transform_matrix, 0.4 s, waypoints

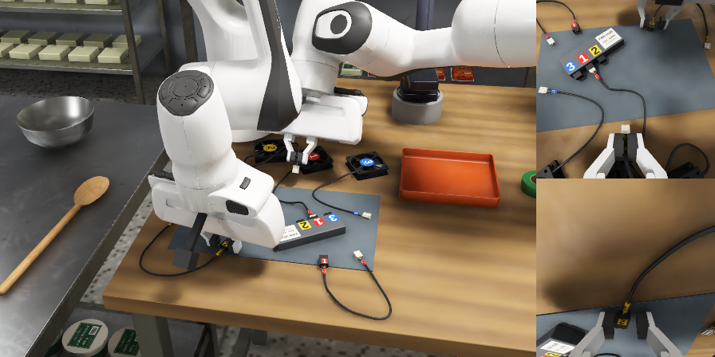R 448 -332 16, -16 6 -98, -31 -95 0, 22. L 262 -230 55, 59 -15 -79, -24 -97 0, 4. Camera 1152 -169 614, -82 -11 -56, -10 99 -4
right matrix: 0.936 -0.312 -0.164 0.448 -0.307 -0.950 0.057 -0.332 -0.174 -0.003 -0.985 0.016; gripper: 0.022
left matrix: 0.769 -0.235 0.594 0.262 -0.184 -0.972 -0.147 -0.230 0.612 0.004 -0.791 0.055; gripper: 0.004

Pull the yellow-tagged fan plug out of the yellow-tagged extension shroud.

right matrix: 0.936 -0.312 -0.165 0.448 -0.307 -0.950 0.057 -0.332 -0.174 -0.003 -0.985 0.016
left matrix: 0.770 -0.237 0.593 0.262 -0.185 -0.972 -0.147 -0.230 0.611 0.003 -0.792 0.055; gripper: 0.000
